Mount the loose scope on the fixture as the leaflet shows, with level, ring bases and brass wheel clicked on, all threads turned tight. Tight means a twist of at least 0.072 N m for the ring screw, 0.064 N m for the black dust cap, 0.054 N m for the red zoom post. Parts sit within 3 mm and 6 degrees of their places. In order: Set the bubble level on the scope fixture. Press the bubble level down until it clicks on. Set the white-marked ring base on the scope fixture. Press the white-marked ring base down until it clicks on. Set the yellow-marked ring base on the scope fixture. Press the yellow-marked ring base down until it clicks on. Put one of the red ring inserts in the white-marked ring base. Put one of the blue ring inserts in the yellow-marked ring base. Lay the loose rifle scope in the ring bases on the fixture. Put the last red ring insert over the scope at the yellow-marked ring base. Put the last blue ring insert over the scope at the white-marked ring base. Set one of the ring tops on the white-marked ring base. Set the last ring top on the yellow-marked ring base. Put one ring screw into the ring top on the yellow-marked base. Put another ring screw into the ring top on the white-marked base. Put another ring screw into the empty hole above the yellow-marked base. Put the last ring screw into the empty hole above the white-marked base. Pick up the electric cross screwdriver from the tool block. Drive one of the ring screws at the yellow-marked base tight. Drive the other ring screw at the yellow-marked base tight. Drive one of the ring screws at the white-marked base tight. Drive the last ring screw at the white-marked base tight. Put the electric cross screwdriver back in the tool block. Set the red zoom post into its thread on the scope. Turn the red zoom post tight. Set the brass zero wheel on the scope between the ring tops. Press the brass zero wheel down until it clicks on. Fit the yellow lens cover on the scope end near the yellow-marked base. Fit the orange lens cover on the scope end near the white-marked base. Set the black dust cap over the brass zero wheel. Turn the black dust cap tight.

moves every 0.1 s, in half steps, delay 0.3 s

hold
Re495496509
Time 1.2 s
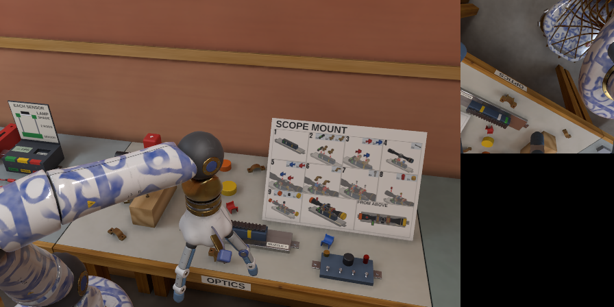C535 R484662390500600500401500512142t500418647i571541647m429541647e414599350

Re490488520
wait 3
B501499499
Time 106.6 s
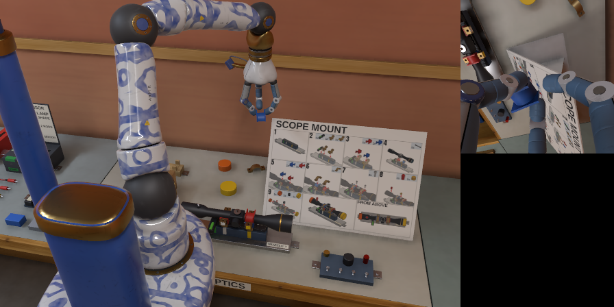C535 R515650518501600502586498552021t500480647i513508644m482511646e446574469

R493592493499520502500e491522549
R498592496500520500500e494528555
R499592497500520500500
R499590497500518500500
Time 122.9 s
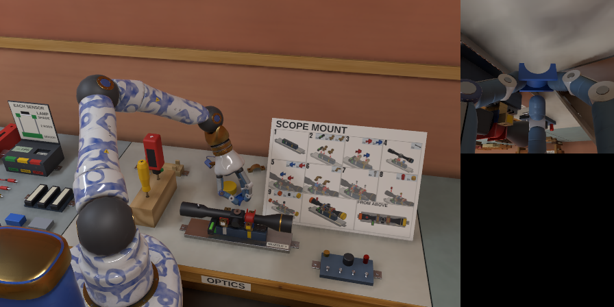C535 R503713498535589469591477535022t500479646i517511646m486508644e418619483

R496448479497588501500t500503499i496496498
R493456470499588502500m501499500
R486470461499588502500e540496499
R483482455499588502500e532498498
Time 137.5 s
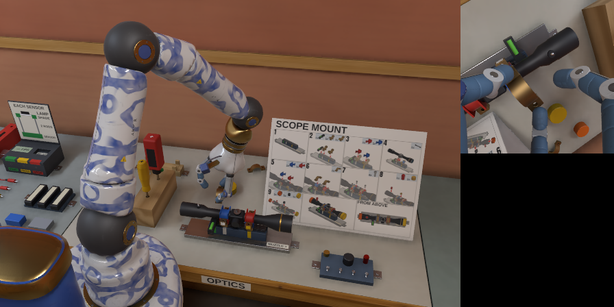C535 R485688476467594507471483594049t500465646i523513644m471520646e453574439

R500508500500502500500
R499500497500502500500
hold
R500500500
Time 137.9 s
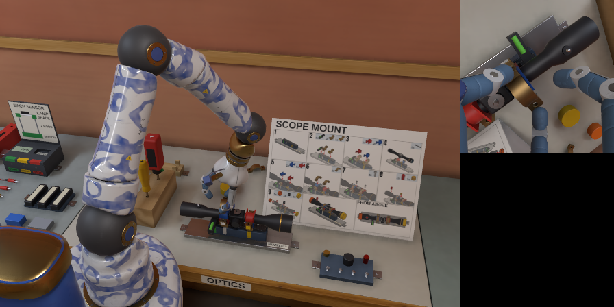C535 R486696477468594509476482595049t500465646i523513644m471520646e457578445

R502510504499506502500
R504520505498510503500
R503518502500508504500
R500510500
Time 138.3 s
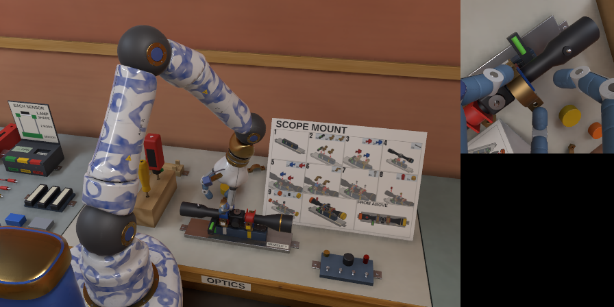C535 R486697476468594509477482596049t500465646i523513644m471520646e457578445

R500504500
R500502500
hold
hold
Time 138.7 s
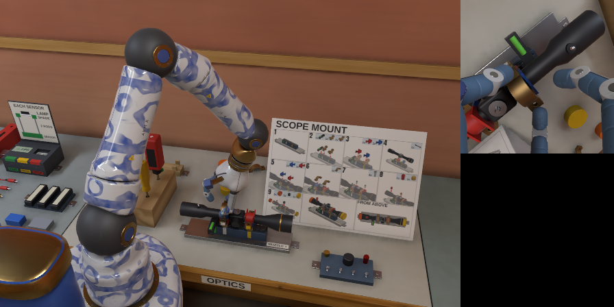C535 R486700477466593510482482597049t500465646i523513644m471520646e459580447

hold
R502500501
R504500500
R505500499499500502500
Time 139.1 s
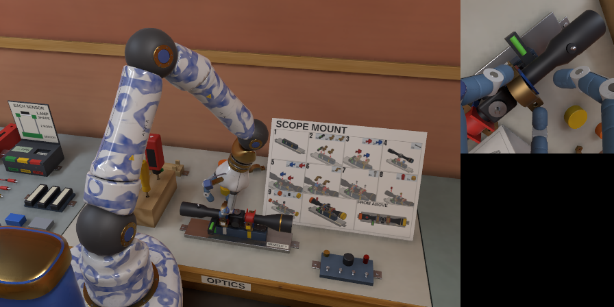C535 R486700477466593511482482597049t500465646i523513644m471520646e460580447

R504502498
hold
R497504501
R497506501
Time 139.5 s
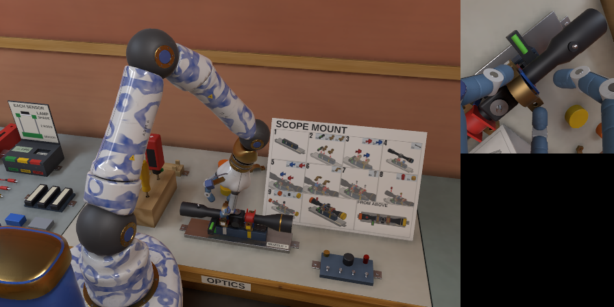C535 R487700477465593510482483597049t500465646i523513644m471520646e460580448

hold
hold
hold
R496506502497500489500
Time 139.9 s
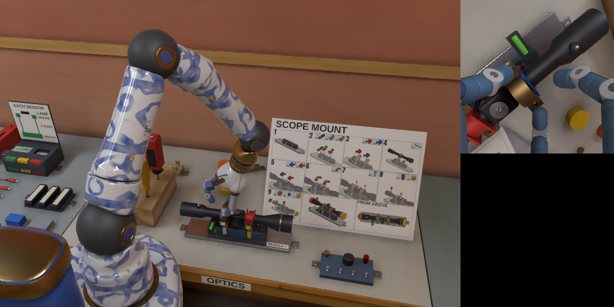C535 R487701477465593510482483597049t500465646i523513644m471520646e461581448

R493514503496500479500
R493512500498500485500
R497508501
R502508501
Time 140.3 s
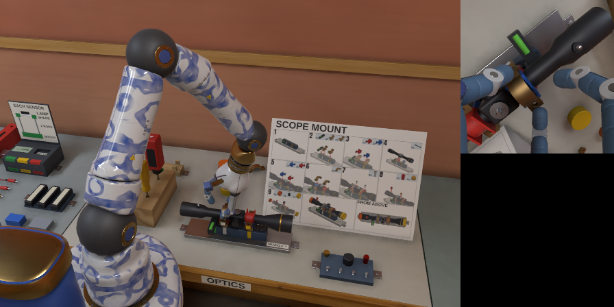C535 R487702477468594509481484597049t500465646i523513644m471520646e460581448

hold
R500502500
hold
hold
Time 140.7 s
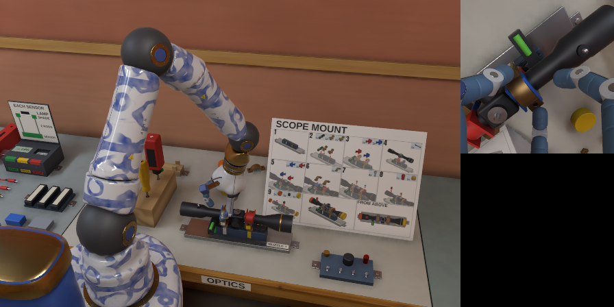C535 R486704477474596508480486597049t500465646i523513644m471521646e457580449

R500500500500500500500
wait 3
Rt500504499i500500501
R500502500t500501500i505503502m501495499
Rt500496501i510506503m496499500
Rt500493501i512507502m493500500
R500502500503500499500t500492501m493501500
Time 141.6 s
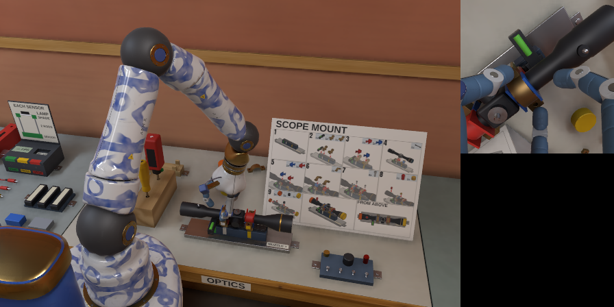C535 R486704477475596508480487597049t500465646i523513644m471521646e457580449

Rt500492501
Rt500495500
Rt500499500
Rt500501500
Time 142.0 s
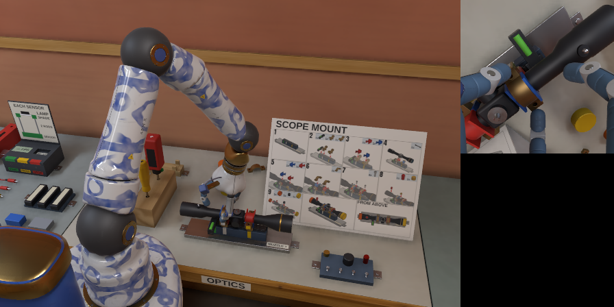C535 R486704477475596508480486597063t500460646i534520647m466520646e457580449

Rt500502500
R499500502
hold
R497498501
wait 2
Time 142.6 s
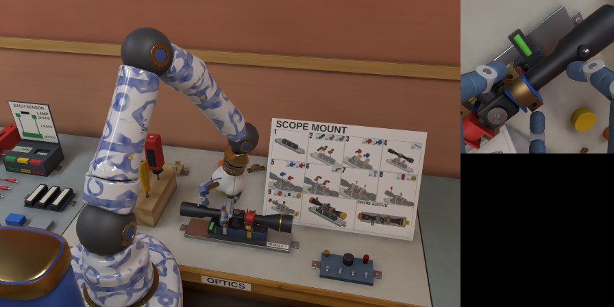C535 R486704477475596509480486597068t500457647i536521647m464521646e457580448

hold
R500486500t500505500i496498500m503498500
R500470500t500510500i491495500m508495500
R502462501499502497500t500512500i490494500m510494500
